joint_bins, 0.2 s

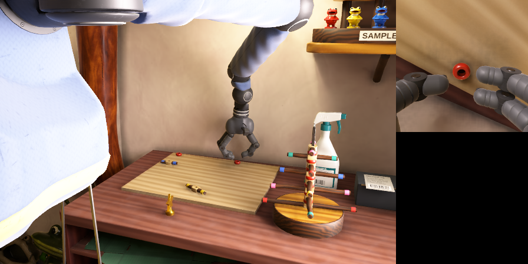R joints 91 18 -122 64 -52 12 18, 982 -135 40, 11 10 -99, -55 83 2, 31, tips 0 -27 158, 15 26 160, -15 26 160. Torso joints 778. Base. Camera -331 -591 524, 87 42 -27, 43 -90 0

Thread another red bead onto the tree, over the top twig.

126 126 127 124 128 131 125 51 128 128 128 128 128 128 128 128 128 128 128 128 128
